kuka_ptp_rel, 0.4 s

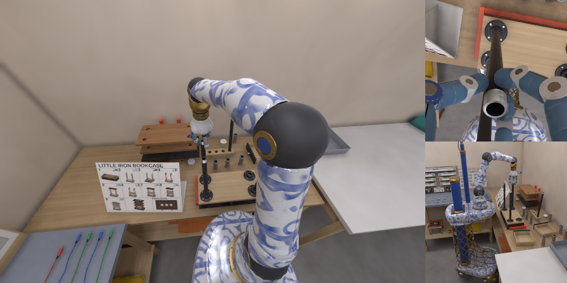R joints -5 11 17 97 -3 72 133, 455 143 1151, 0 0 -100, -34 -94 0, 18, tips 0 -17 145, 15 -2 143, -8 17 144. Torso joints 583. Base. Head -6 46. Camera 21 143 1609, 69 -7 -72, -10 -100 0

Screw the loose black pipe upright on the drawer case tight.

PTP_REL {A1 1.28, A2 0.06, A3 1.53, A4 -0.04, A5 -0.25, A6 0.10, A7 -16.06}
GRIP(35.4)
SET_thumb({thumb_x 0.0, thumb_y -9.0, thumb_z 2.6})
SET_index({index_x 10.3, index_y 13.7, index_z 4.0})
SET_middle({middle_x -11.6, middle_y -0.5, middle_z 2.6})
